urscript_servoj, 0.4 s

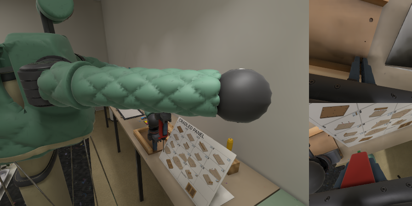R joints 92 39 -111 132 78 -74 92, 525 -79 1048, -1 0 -100, 2 -100 0, 42. L joints 71 35 -113 119 57 -70 102, 516 66 833, 0 0 -100, 15 -99 0, 6. Torso joints 851. Base. Camera 250 -824 1515, 27 89 -36, 95 -31 -3
servoj([1.6037, 0.6891, -1.9339, 2.2997, 1.3532, -1.2999, 1.6125]) # right
rq_move(158) # right
servoj([1.2404, 0.6190, -1.9790, 2.0844, 0.9983, -1.2150, 1.7832]) # left
rq_move(240) # left
set_torso([0.851])
set_base([0.000, 0.000, 0.0000])

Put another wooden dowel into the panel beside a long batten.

servoj([1.6057, 0.6894, -1.9321, 2.2987, 1.3578, -1.3008, 1.6099]) # right
rq_move(181) # right
servoj([1.2355, 0.6154, -1.9851, 2.0724, 0.9954, -1.2063, 1.7798]) # left
rq_move(255) # left
set_torso([0.850])
set_base([0.000, 0.000, 0.0004])
